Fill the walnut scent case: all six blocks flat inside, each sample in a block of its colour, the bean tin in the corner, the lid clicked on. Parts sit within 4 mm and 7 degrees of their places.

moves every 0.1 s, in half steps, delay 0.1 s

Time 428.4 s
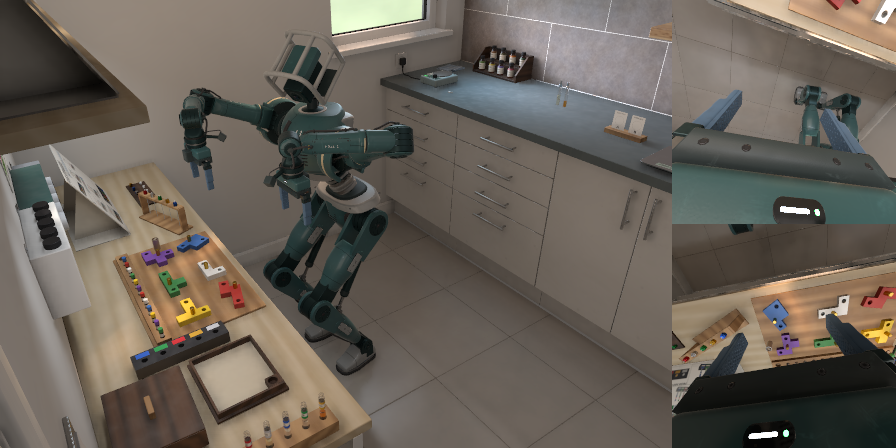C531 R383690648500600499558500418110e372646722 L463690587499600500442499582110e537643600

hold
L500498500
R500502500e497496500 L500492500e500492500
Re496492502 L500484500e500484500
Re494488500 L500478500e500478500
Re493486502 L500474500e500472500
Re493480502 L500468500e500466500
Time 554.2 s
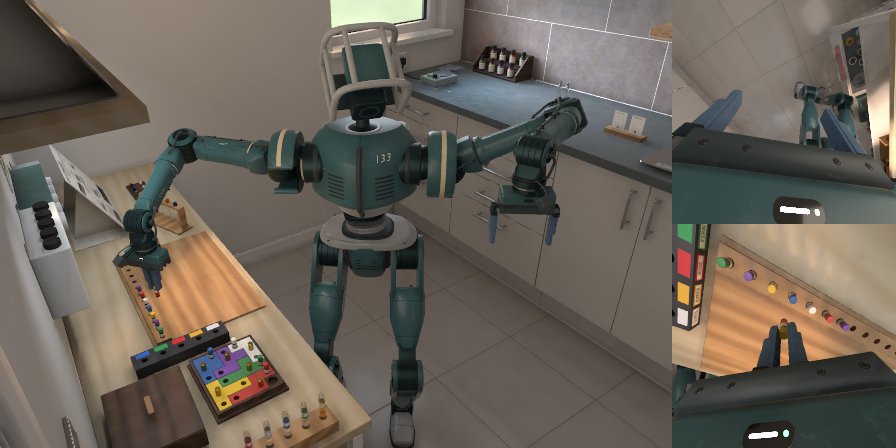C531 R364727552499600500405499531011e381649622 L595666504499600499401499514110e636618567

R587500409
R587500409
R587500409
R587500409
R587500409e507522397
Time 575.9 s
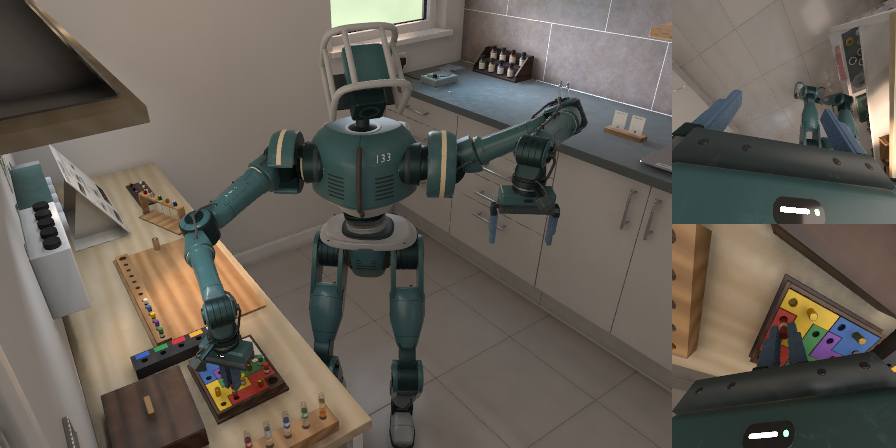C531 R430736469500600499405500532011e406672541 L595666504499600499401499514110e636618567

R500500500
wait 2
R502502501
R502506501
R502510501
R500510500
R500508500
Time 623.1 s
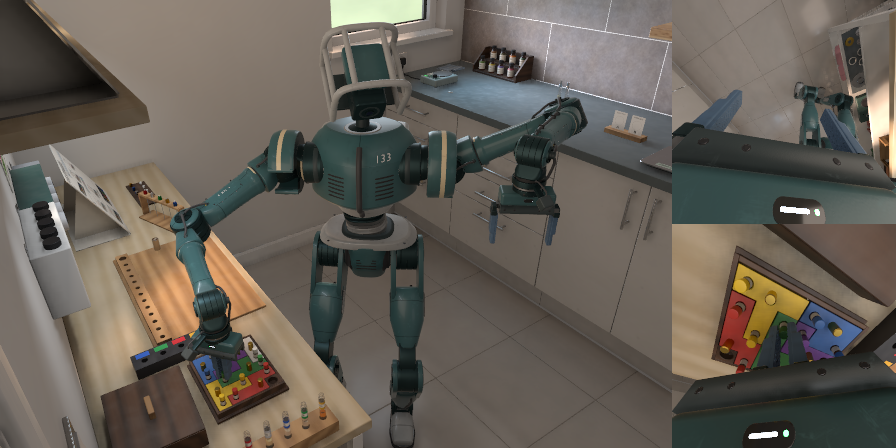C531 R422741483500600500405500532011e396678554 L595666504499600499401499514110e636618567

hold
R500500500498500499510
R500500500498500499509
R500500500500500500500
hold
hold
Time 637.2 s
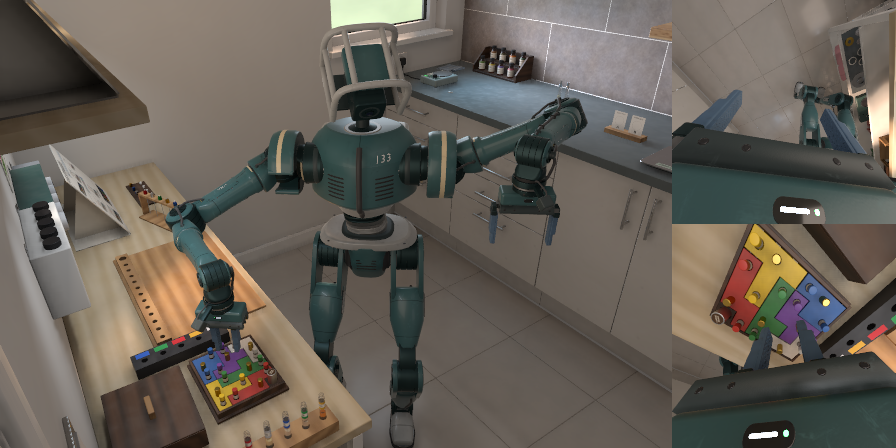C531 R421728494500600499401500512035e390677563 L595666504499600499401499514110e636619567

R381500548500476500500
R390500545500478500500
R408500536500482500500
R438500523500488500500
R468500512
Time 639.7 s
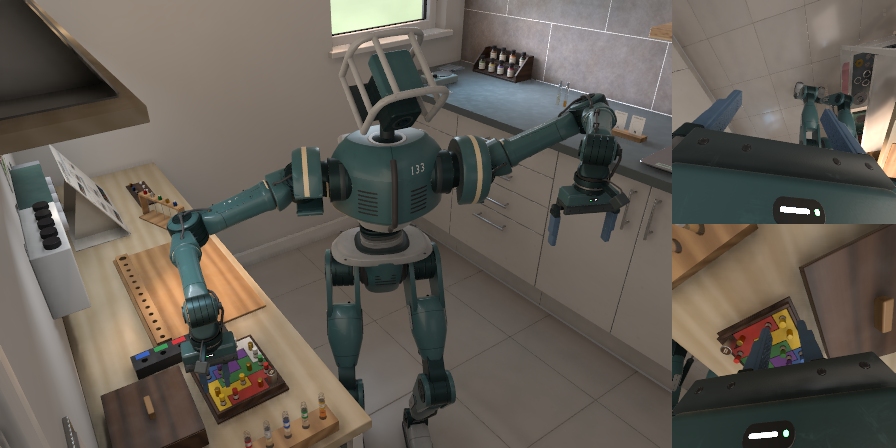C531 R423728462500600499405500469035e401669535 L627666503499600499400499493110e654618573

R479500497500498500500
R447500494500492500500
R416500490500488500500
R391500485500486500500
R378498484502484501500
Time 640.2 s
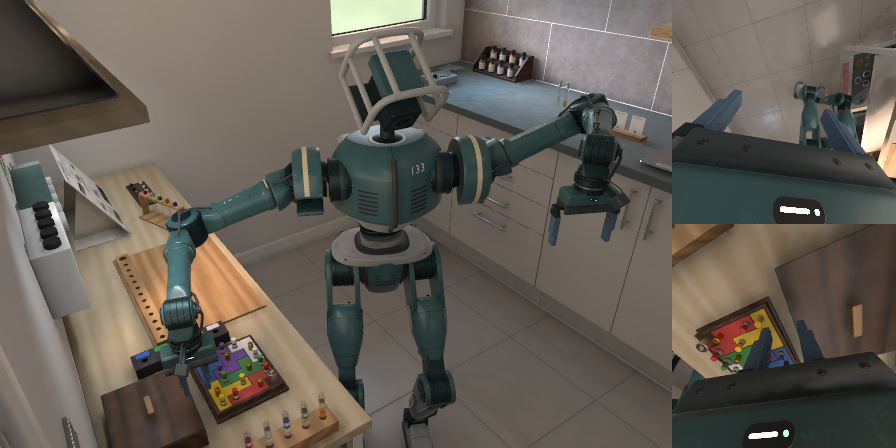C531 R410728460500600499407500463035e400668536 L627666502499600499400499493110e654618573

R383498486502484501500
R400500487500486500500
R436500492499490502500
R467500495
R487500497
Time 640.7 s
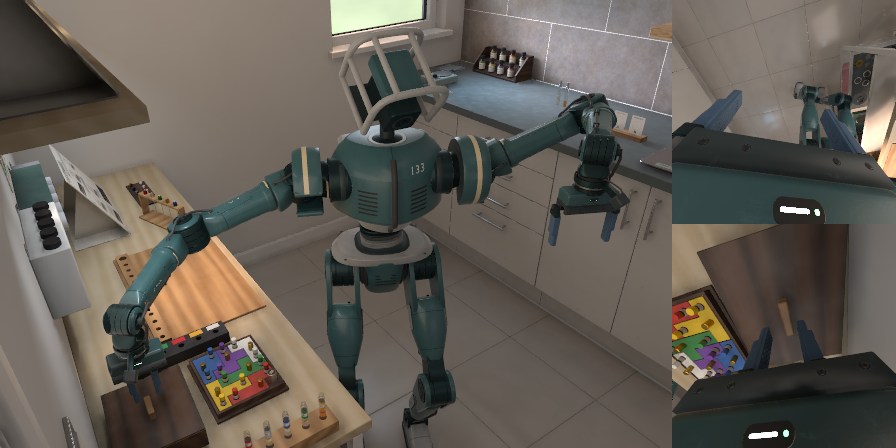C531 R386728458501600500412501452035e402668531 L627666502499600499400499493110e654618573

hold
hold
hold
R503502497
R504508495
R505520494
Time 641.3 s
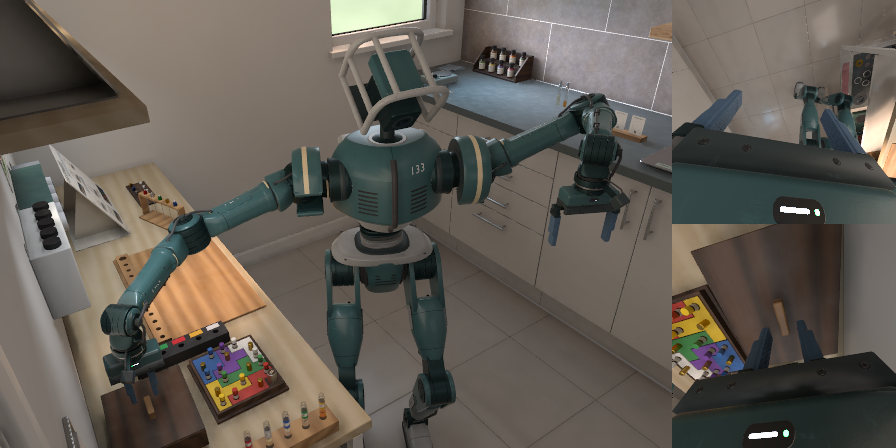C531 R384728457500600500412500452035e403668530 L627666502499600499400499493110e654618573

R507532495
R505536497
R501534498
R500524500
R500514500
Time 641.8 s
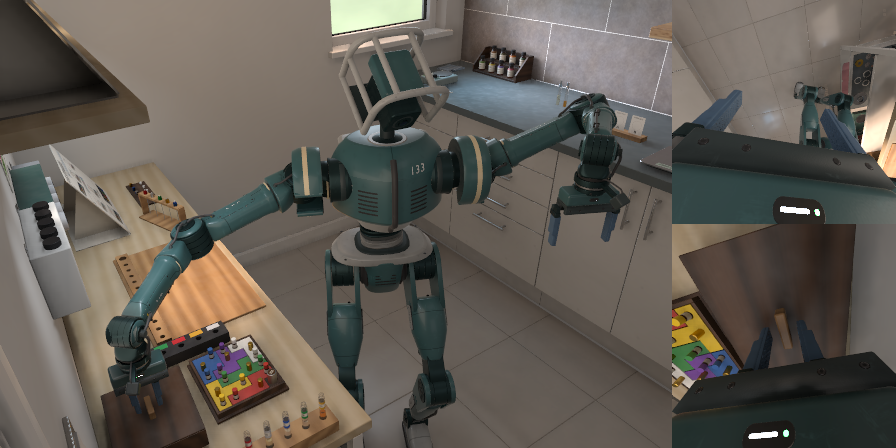C531 R385736456500600500412500452035e405671528 L627666502499600499400499493110e654618573

R500504500499500502500
hold
R500500500
R500500500500500500464
hold
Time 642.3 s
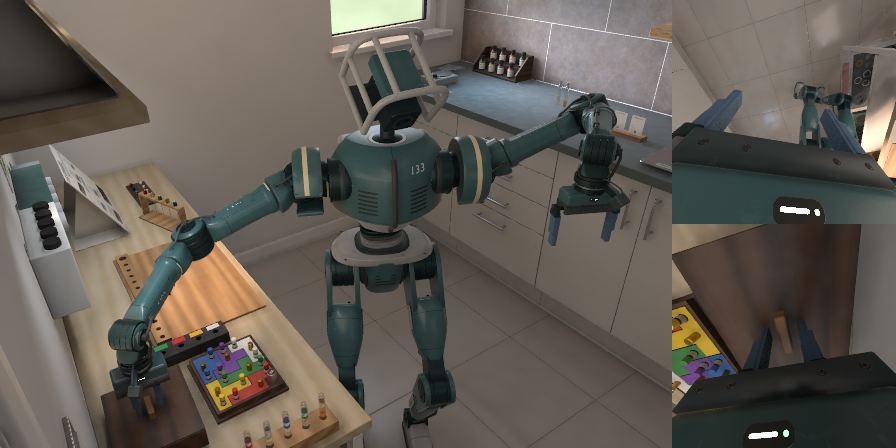C531 R385737456499600499412499452035e405672529 L627666502499600499400499493110e654618573

hold
hold
hold
hold
hold
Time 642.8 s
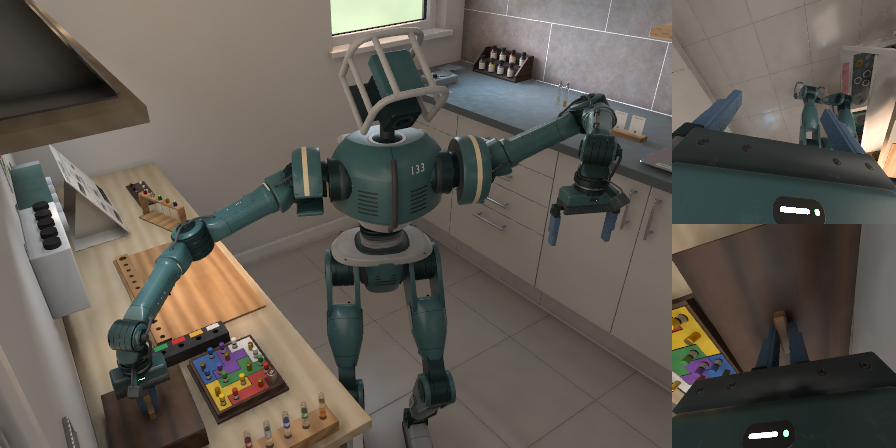C531 R385737456500600499412499452013e405672529 L627666502499600499400499493110e654618573

hold
R500494500
R500486500
R500464500
R500444500
R502432501
R506434505
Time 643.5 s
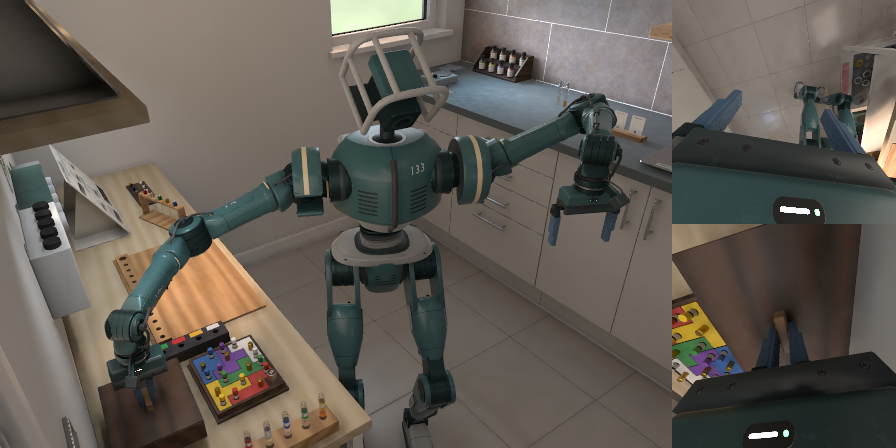C531 R385731456499600499412499452013e404669530 L627666502499600499400499493110e654618573

R522452517
R542470534501498498500
R563488555501496498500
R581496571
R592498580501498498500
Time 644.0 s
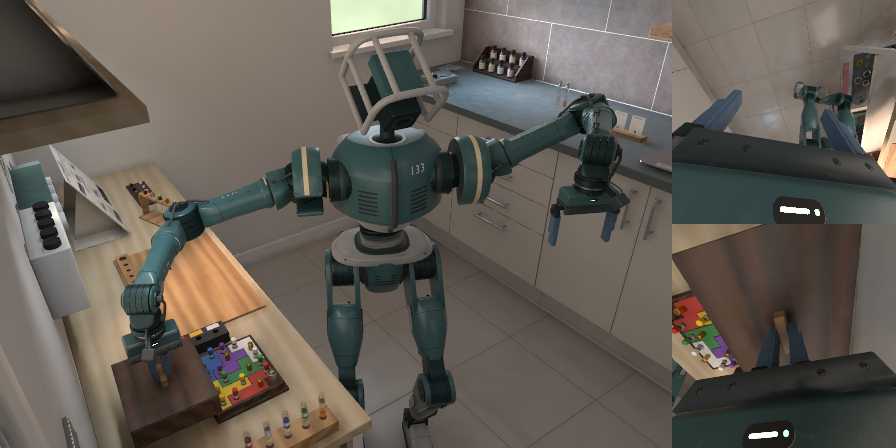C531 R396720465499600499413499451013e398664539 L627666502499600499400499493110e654618573

R598498582501496498500
R596500581501496498500
R592502577
R577502564503498497500
R556508549
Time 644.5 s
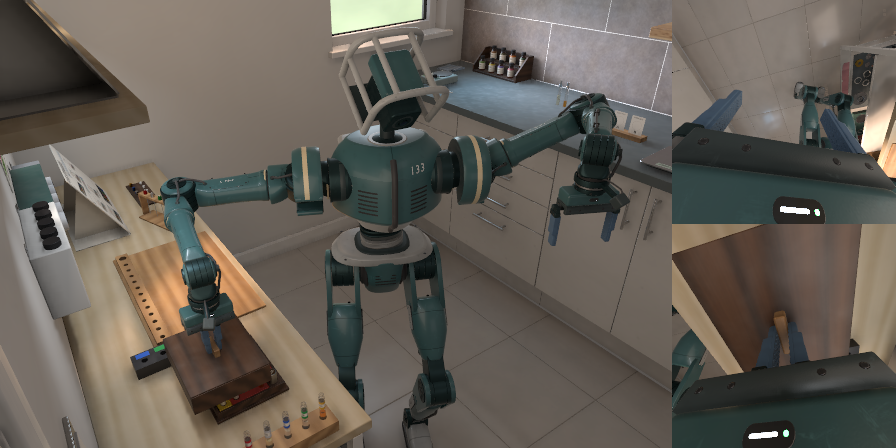C531 R418720484499600499414498449013e394655555 L627666502499600499400499493110e654618573

R532522528501498498500
R514534512
R506532502
R502522501
R500510500
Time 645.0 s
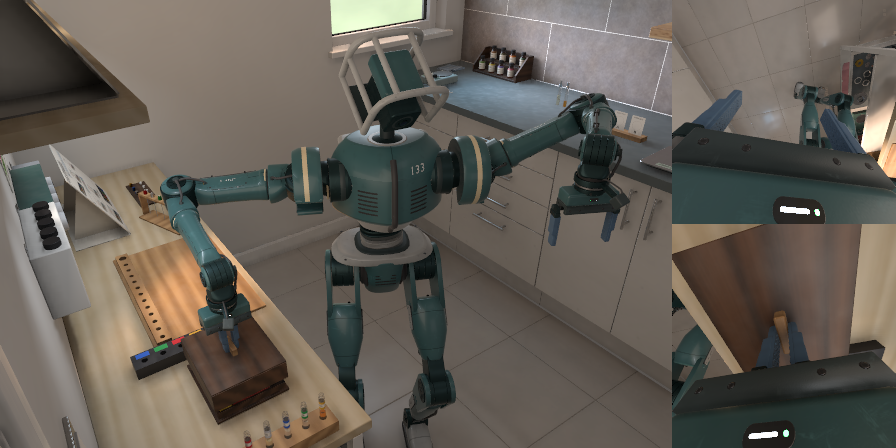C531 R427727491500600500415500447013e393654556 L627666502499600499400499493110e654618573

hold
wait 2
R500500500
R498504499
R497508500
R499510502
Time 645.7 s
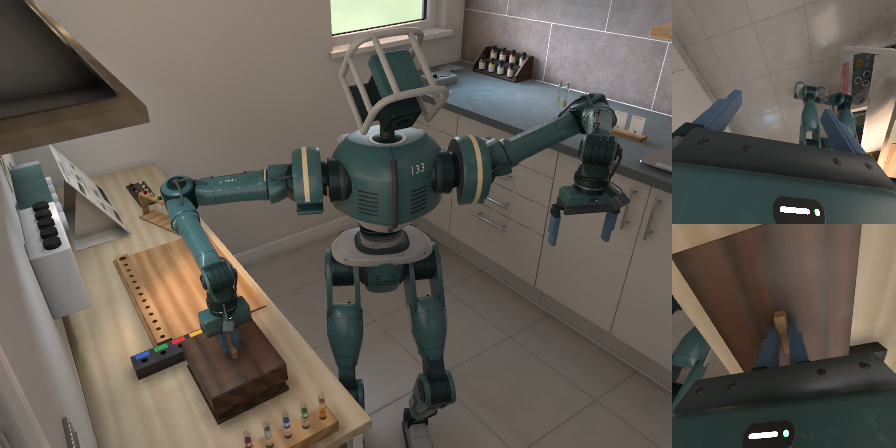C531 R426728490500600500415500447013e393655556 L627666502499600499400499493110e654618573

R500510500
R500508500
R500506500
R500506500
R500508500
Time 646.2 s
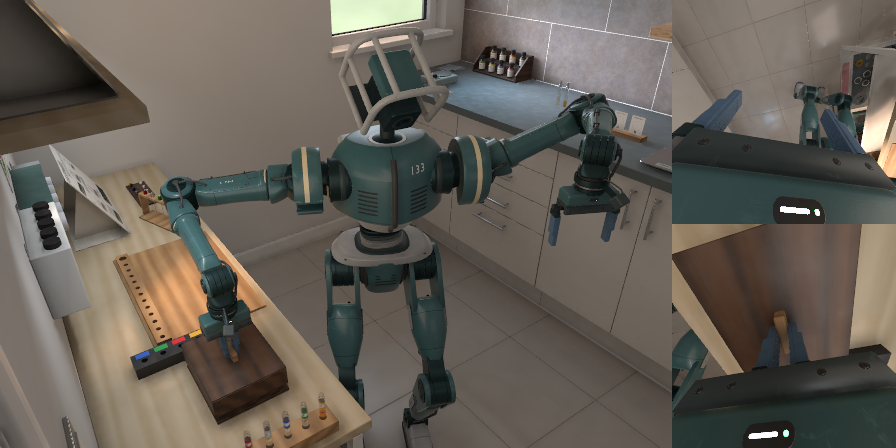C531 R426731491500600500415500448013e393655555 L627666502499600499400499493110e654618573

R500508500
R500508500
R502508501
R502508501
R500506500
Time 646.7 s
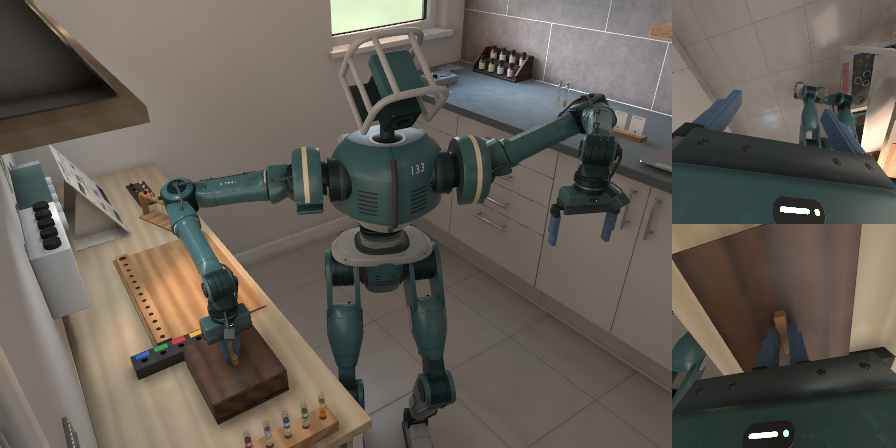C531 R426734491500600500415500447013e394656555 L627666502499600499400499493110e654618573

hold
R500502500
hold
hold
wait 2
R500506500
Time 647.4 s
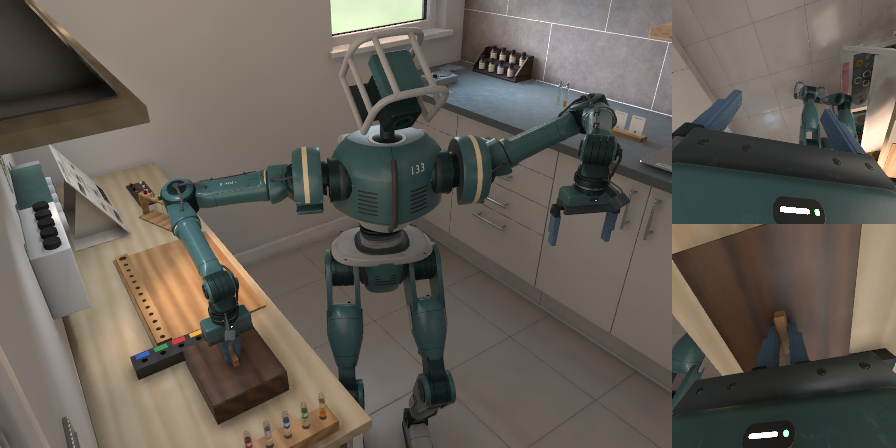C531 R426735490500600500415500448013e394657555 L627666502499600499400499493110e654618573

R500510500
R499514502
R499520502
R499522502
hold
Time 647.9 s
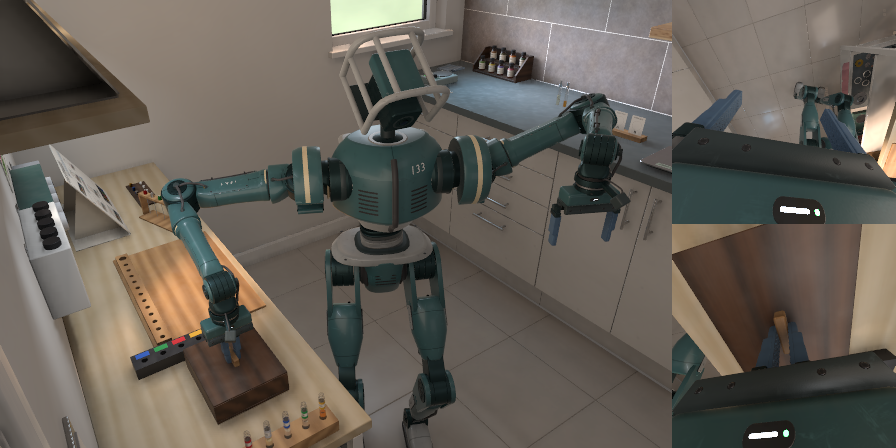C531 R426735491500600500415500448013e394657555 L627666503499600499400499493110e654618573

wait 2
R499514502502500501500
R499508502
R498502499
R498498499
R498494499
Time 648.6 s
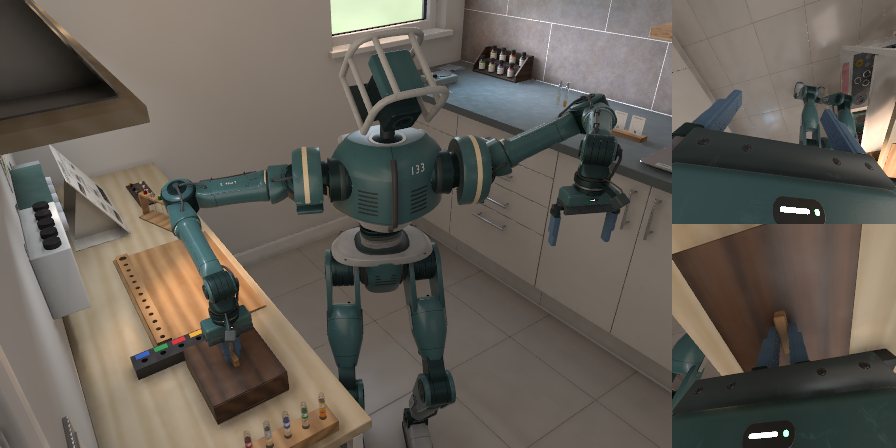C531 R426735491500600500415500448013e394657555 L627666503499600499400499493110e654619573

hold
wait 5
R498496499
R498500499502500501519
hold
hold
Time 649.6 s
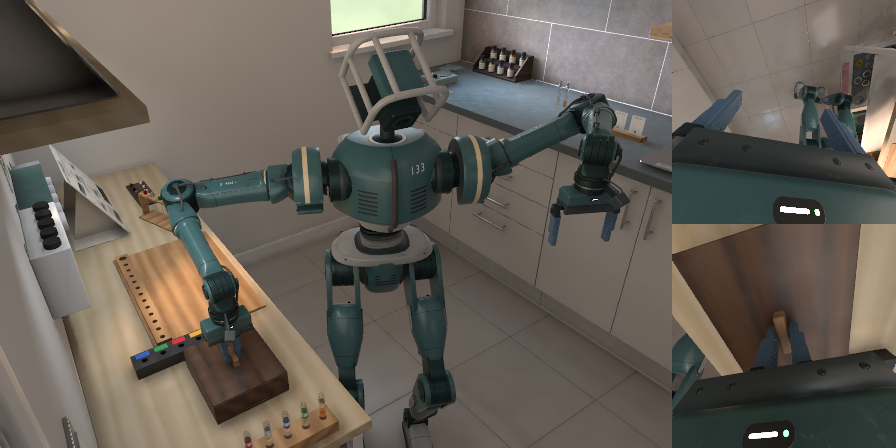C531 R426735490499600500415499448021e394657555 L627666503499600499400499493110e654618573

hold
hold
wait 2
R500494503
R503484503500500500538
R510462506
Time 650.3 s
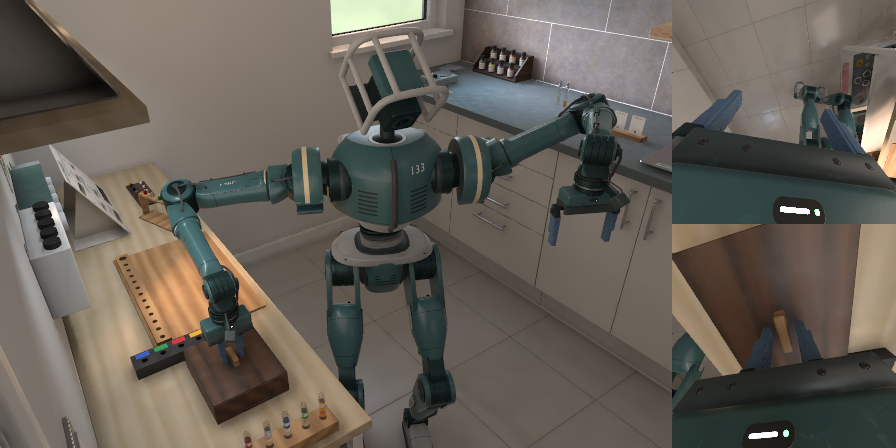C531 R426734491499600500415499448032e394657554 L627666502499600499400499493110e654618573

R522438514
R543420527
R559416536
R549432529
R531454519
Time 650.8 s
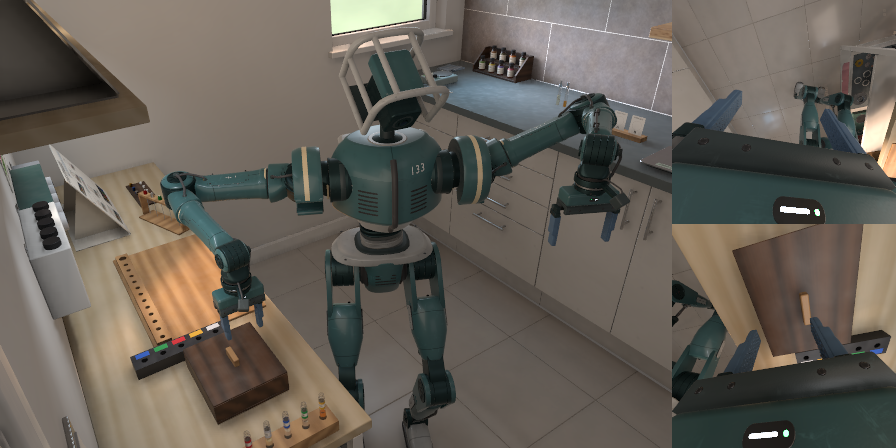C531 R436716497499600500415499447070e393653558 L627666503499600499400499493110e654618573

R515476510
hold
hold
hold
hold
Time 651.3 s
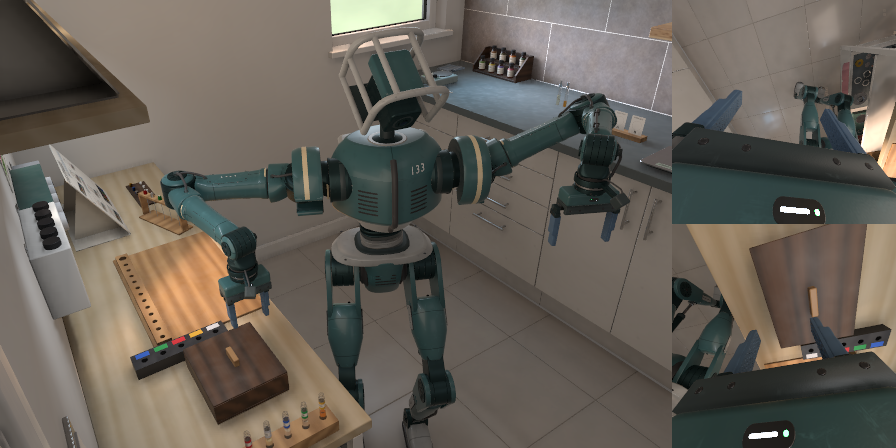C531 R439711499499600500415499448070e393652558 L627666502499600499400499493110e654618573

hold
hold
hold
hold
hold
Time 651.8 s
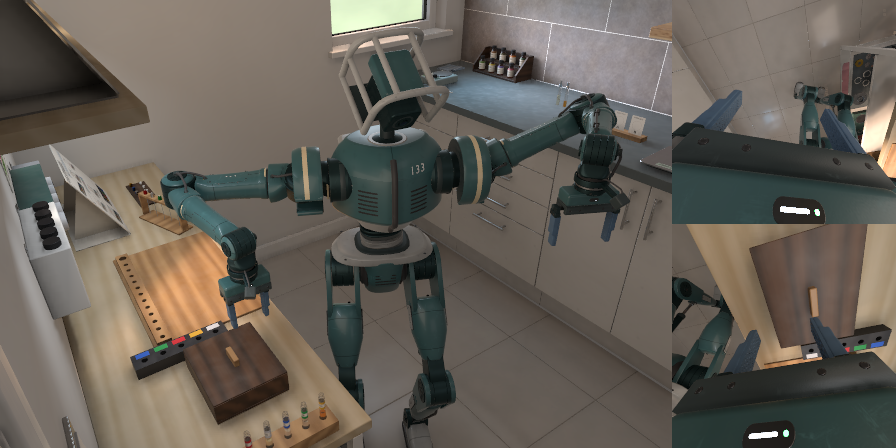C531 R439711499499600500415499447070e393652558 L627666502499600499400499493110e654618573

done
